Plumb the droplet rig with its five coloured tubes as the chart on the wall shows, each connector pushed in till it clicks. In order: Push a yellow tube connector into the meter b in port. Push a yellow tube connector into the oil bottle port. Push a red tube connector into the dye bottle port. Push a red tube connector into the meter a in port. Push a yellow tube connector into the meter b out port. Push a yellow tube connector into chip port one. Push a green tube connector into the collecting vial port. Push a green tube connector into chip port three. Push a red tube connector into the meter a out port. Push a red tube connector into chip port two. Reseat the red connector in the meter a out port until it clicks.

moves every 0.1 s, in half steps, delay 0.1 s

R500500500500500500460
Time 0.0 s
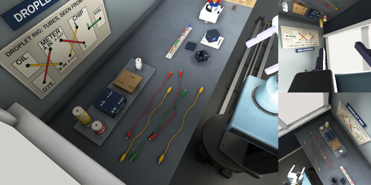C559 R563577326420558486524510404072e656550397

R499508502500506500460
R499518506498516499460
R499536511497530501463
R498556519496548500500e516464432
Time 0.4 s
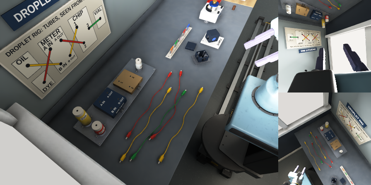C559 R563580327419558492516509402038e657549394

R497570521494556499500e502458415
R498572523494558499500e490458409
R501572522494560499500e474460404
R500570520494560499500e459466404
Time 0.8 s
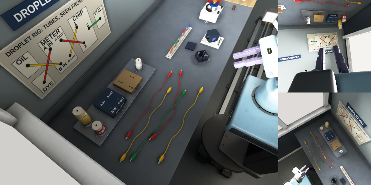C559 R562595332422559523475505403022e658540377

R499570522496558500500e450470399
R501570522496560500500e443476396
R501572521494560499500e435482393
R500570518493558501500
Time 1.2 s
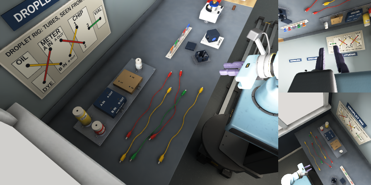C559 R562610337440560552436502423022e648534356

R500568518493556501500
R500568518494556499500
R500566518494556499500
R500568518494556499500
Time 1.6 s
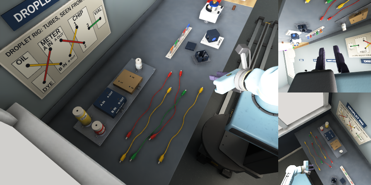C559 R562625341466563570410498457022e633534333

R501568516494556499500
R501572516494558499500
R500572515494560499500
R499572517494560499500
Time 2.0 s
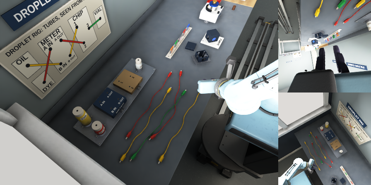C559 R563641345498566575400498500022e615540315

R500572515494558499500e410552465
R500570513493556501500e414552480
R503564512493552501500e423548495
R502558514494542499500
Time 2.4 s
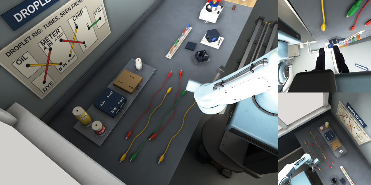C559 R563656348530569566409499542022e595551308

R502542510496526498500
R502524505498512499500
R502512501499504502500
hold
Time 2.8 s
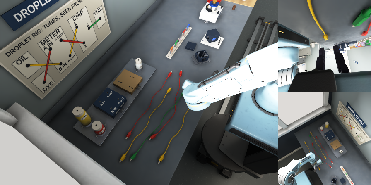C559 R563664350541570558418500557022e584558308

R500500500
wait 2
R502502501
R505510504
R507522508500498500500
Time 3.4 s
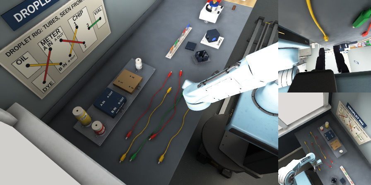C559 R563664350540571558418500557022e584559308

R510530511
R511534514500498500500
R508526511
R504514506
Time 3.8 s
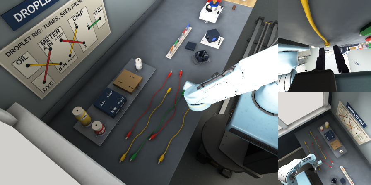C559 R565670353540571558417500556022e581562308

R501506503
hold
R500500500
R500500500500500500478
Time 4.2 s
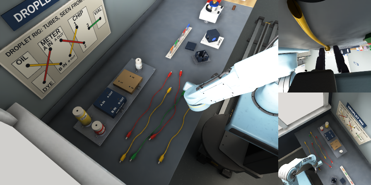C559 R566672353540571558417500556022e579563308

R500500500
hold
hold
hold
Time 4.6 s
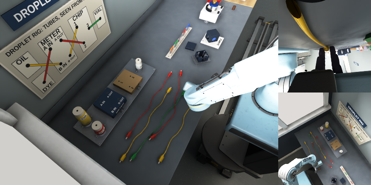C559 R566672353540571558417500556013e579563308

hold
hold
hold
R495490497500498504500
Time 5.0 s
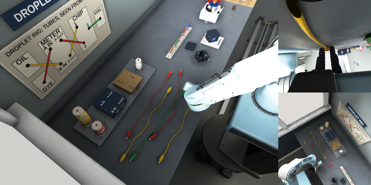C559 R566672353540571558417500556012e579563308

R486478496501498512500
R468464494502498525500
R445456490500496538500
R423456481498494547500
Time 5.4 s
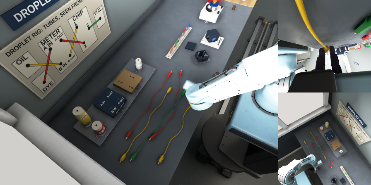C559 R562668353532574559417492555012e584559308

R406460478493496552500
R396464476485498551500
R396466478480500548500
R390468475476500546500
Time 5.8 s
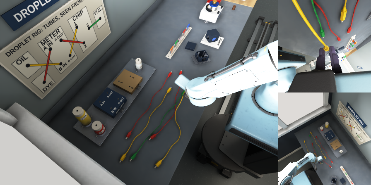C559 R543659348501583555424465554012e592552309

R385470473475502544500
R385470473473504538500
R385470473471504535500
R388472474470502532500
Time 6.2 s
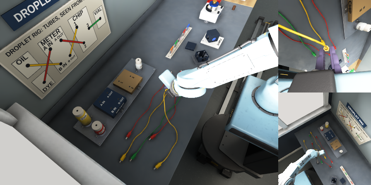C559 R519652342475588540438454563012e591551315

R390474475470502532500
R388476474466502530500
R387480472462502529500
R393484474459500527500
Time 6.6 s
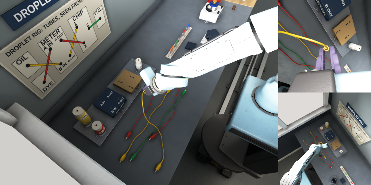C559 R495646337455587520450456575012e584554323

R405490476460498523500
R409498477458498518500
R413510477454496514500
R424526482454494509500
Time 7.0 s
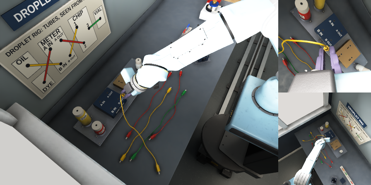C559 R473644331441580495456473586012e574561339

R438536486457496507500
R458544491467496504500
R480540495479496501500
R492530498489498499500
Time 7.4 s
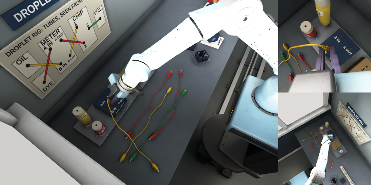C559 R460650328437572471454496589012e563575359

R496522498
hold
hold
hold
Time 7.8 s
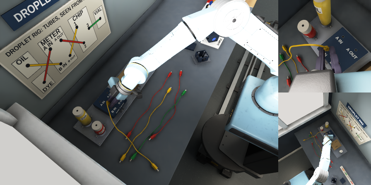C559 R459655328437571467454500589012e560580363

hold
hold
hold
hold
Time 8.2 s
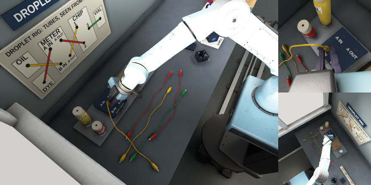C559 R459655328437571467454500589012e560580363

hold
hold
hold
hold
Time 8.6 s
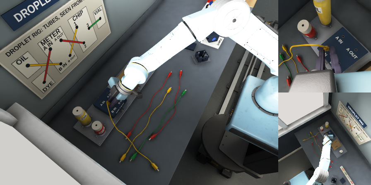C559 R459655328437571467454500589012e560580363

hold
hold
hold
hold
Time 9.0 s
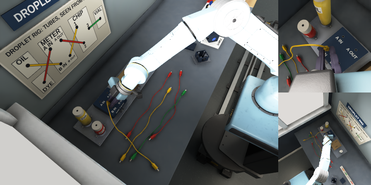C559 R459655328437571467454500589012e560580363

hold
hold
hold
hold
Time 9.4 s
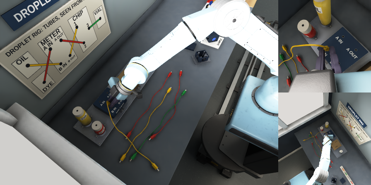C559 R459655328437571467454500589012e560580363

hold
hold
hold
hold
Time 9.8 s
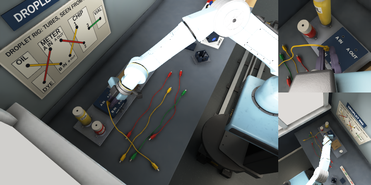C559 R459655328437571467454500589012e560580363

hold
hold
hold
hold
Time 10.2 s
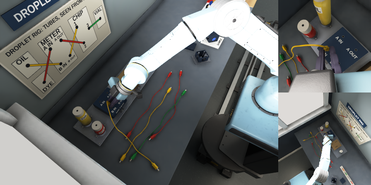C559 R459655328437571467454500589012e560580363

hold
hold
hold
hold
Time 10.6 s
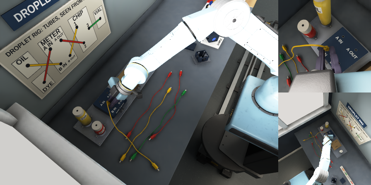C559 R459655328437571467454500589012e560580363

hold
hold
hold
hold
